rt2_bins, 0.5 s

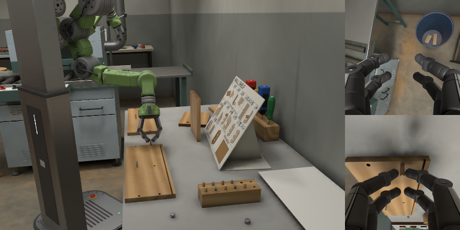R 87 -481 50, -28 -31 -91, 76 -65 -2, 10, tips 18 -13 146, 18 12 145, -18 10 145, -18 -11 145. L 598 290 413, 49 9 -87, -45 -83 -34, 40, tips 18 28 147, 18 -28 147, -18 -27 147, -18 28 147. Base. Camera -746 -1374 553, 70 64 -31, 67 -74 -3

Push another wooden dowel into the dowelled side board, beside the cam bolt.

0 121 133 143 128 128 128 227 128 126 128 128 130 129 128 132 129 128 125 129 128 128 128 128 128 128 175 128 128 128 128 128 128 128 128 128 128 128 128 128 128 128
